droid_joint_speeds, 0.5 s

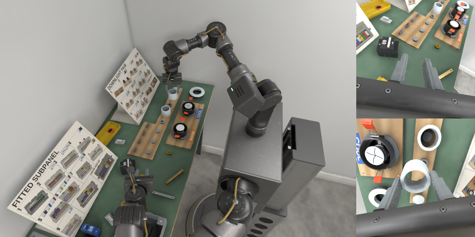R joints 123 51 -126 103 -77 18 29, 499 -419 130, 0 0 -100, 94 33 0, 55. L joints 83 63 -84 136 -35 -5 -90, 450 145 160, 30 -78 -54, -93 -36 0, 30. Torso joints 707. Base. Camera 148 536 1024, 21 -63 -75, -95 -30 -2

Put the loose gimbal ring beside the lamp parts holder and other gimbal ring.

[-0.34, -0.05, 0.03, -0.23, 0.17, -0.15, 0.39, 0.58, 0.00, 0.00, 0.00, 0.00, 0.00, 0.00, 0.00, 0.73, 0.000, 0.000, 0.000, 0.000]
